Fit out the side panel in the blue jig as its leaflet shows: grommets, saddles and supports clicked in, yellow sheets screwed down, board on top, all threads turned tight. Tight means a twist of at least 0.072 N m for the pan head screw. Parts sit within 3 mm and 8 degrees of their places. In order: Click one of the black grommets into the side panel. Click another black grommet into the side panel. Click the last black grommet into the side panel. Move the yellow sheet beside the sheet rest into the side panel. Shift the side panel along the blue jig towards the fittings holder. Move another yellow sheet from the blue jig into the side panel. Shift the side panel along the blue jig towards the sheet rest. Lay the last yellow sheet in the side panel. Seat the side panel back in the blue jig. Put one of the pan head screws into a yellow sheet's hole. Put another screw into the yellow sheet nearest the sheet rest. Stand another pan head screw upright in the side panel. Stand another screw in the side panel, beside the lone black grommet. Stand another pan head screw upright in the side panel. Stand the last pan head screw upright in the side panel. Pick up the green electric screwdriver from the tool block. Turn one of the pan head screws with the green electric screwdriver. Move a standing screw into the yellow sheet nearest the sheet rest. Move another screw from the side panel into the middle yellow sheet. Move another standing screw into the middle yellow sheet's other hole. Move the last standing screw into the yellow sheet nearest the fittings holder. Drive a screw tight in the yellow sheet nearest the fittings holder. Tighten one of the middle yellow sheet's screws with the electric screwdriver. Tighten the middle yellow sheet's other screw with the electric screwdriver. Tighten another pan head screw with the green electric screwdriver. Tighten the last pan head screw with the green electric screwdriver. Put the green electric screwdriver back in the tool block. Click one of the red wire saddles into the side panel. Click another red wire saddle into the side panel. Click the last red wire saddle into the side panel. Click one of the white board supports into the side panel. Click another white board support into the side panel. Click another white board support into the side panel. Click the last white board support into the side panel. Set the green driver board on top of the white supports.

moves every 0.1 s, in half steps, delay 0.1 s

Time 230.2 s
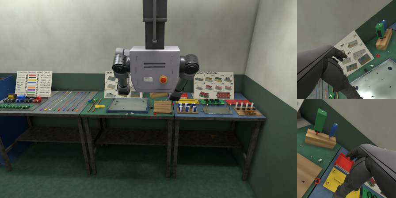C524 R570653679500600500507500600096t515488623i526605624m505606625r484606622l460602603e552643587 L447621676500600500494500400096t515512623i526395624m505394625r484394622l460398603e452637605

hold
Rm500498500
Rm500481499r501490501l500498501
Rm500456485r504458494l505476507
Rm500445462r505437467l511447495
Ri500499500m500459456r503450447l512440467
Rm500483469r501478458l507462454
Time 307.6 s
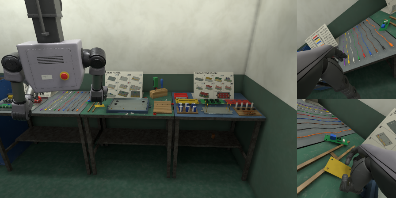C524 R383699669485599503473493596017t515524609i523568610m505543574r489540566l473538560e406635567 L274651608500600500519500402096t515512623i526395624m505394625r484394622l460398603e297643516

R517486506t501491502i501510503
R515486506
R511490505t500497501i500503502
R506496502
hold
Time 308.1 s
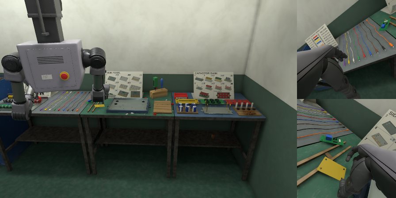C524 R387695671485599503473493596033t516513611i524580613m505543574r489540566l473538560e408635567 L274651608500600500519500402096t515512623i526395624m505394625r484394622l460398603e297643516

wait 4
R498500501
hold
hold
hold
R484512500499500502500
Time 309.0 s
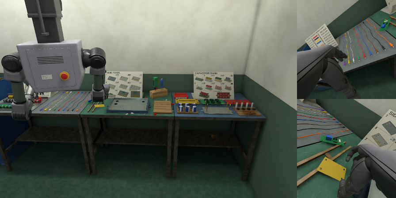C524 R386695671485599503473493596034t515513612i524580613m505543574r489540566l473538560e408635567 L274651608500600500519500402096t515512623i526395624m505394625r484394622l460398603e297643516

R467526502499498504500
R464532503
R474532504499500502500
R485530502
R496530499
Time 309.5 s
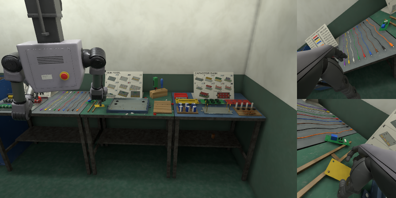C524 R380702671483598502473493596034t515513612i524580613m505543574r489540566l473538560e405632571 L274651608500600500519500402096t515512623i526395624m505394625r484394622l460398603e297643516

R501524498
R502518499
R500510500
hold
hold
R501504498500500500500t500505498i500496497
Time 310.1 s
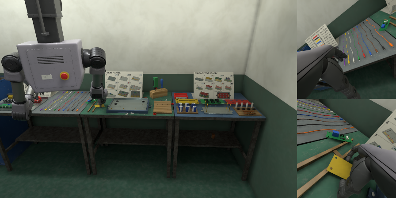C524 R379707671483598502473494596034t516512611i524580613m505543574r489540566l473538560e405631573 L274651608500600500519500402096t515512623i526395624m505394625r484394622l460398603e297643516

Rt500506498i500495497
hold
Rt500500501i500499500
Rt500503500i500497500m500500498r500500498l500500499
Rt500506500i499494499m500500497r500500497l500500497
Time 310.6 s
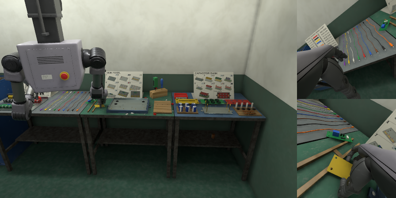C524 R379707671483599502473494596030t516515610i524578611m505543574r489540566l473538560e405631573 L274651608500600500519500402096t515512623i526395624m505394625r484394622l460398603e297643516

Rt500507499m500500497r500500497
Ri499493498m500500497r500500497
Rm500500497r500500497l500500498
Rm500500497r500500497l500500498
Rt501506499m500500497r500500497l500500498
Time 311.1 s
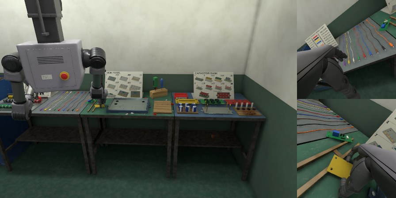C524 R379707671483598502473494596029t515516610i524577611m505543570r489540562l473538556e405631573 L274651608500600500519500402096t515512623i526395624m505394625r484394622l460398603e297643516

R500496500m500500497r500501497l500500498
R500488500
R501476498t501507498i500494498m500500497r500501498l500501498
R501462498
R500464500t500508498i499492498m500501498r500501498l500501498
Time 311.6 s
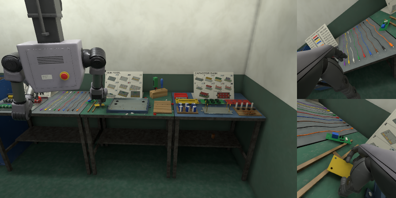C524 R379703671483598502473494596025t516519609i523574610m505543565r488541557l473538553e405632572 L274651608500600500519500402096t515512623i526395624m505394625r484394622l460398603e297643516

R499482502t500506499i500495499r500501499
Rt500505499i500496499m500501499r500501499l500501499
Rt500497501i500500502m500499511r500498510l500499508
Rt500499501i500497502m500499511
Rt500501501
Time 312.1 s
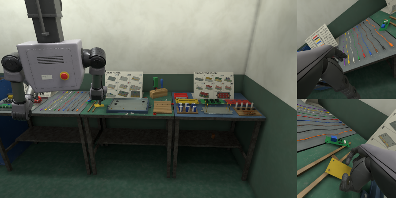C524 R379700671483598502473494596015t516525608i523567609m505543569r489540561l473538556e405633570 L274651608500600500519500402096t515512623i526395624m505394625r484394622l460398603e297643516

Ri500495500
Rt499504500i499495500
Rt499504500i499495500
Ri500495500
Rt500499500i500502500
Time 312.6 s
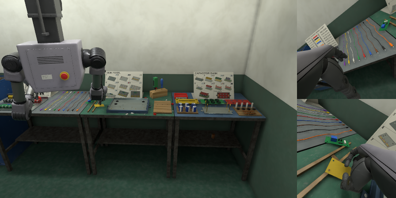C524 R379700671483598502473494596007t515530608i522559610m505543574r489540566l473538559e405633570 L274651608500600500519500402096t515512623i526395624m505394625r484394622l460398603e297643516

R506496502t500495500i501509500
R513488505t500492500i501513500
R517486506t500490500i501513500
R517486506t500489501i501511500
R517486506t500490503i501509503
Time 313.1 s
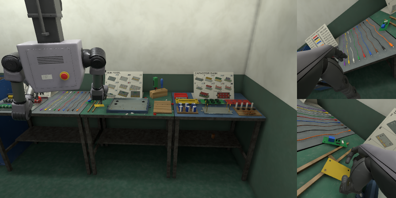C524 R382698672483599502473493596020t515523608i523571610m505543574r489540566l473538559e406633570 L274651608500600500519500402096t515512623i526395624m505394625r484394622l460398603e297643516

R517486506498500499500
R511490505
hold
hold
R484514498502498499500
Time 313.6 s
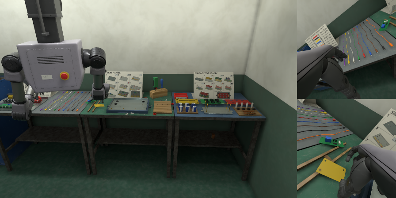C524 R385695673483599501473494596034t515513611i524580613m505543574r489540566l473538559e408633571 L274651608500600500519500402096t515512623i526395624m505394625r484394622l460398603e297643516

R469528500
R465534499
R471534499
R486532498
R496530499
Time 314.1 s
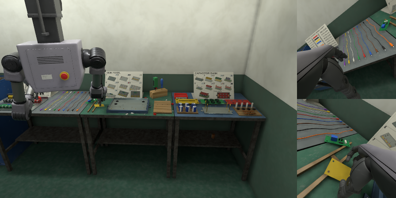C524 R378702673484599502472493596034t515513611i524580613m505543574r489540566l473538559e404631573 L274651608500600500519500402096t515512623i526395624m505394625r484394622l460398603e297643516

R500524500502500501500
R502518499
R501512498
Rt500502498i500498498
Rt500506498i500495497
